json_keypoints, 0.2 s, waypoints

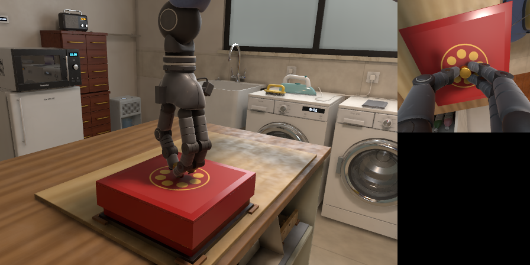R 707 101 124, -2 2 -100, -94 35 3, 15, tips 0 -19 176, 15 18 178, -15 19 178. Camera 398 580 352, 47 -84 -28, -87 -49 3
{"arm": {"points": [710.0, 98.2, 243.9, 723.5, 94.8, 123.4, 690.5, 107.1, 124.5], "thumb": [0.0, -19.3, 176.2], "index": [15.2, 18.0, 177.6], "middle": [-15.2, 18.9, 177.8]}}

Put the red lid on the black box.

{"arm": {"points": [708.6, 99.8, 224.1, 715.9, 97.3, 103.9, 696.7, 104.3, 104.3], "thumb": [0.0, -6.6, 171.2], "index": [15.2, 8.4, 173.9], "middle": [-15.2, 8.3, 173.9]}}
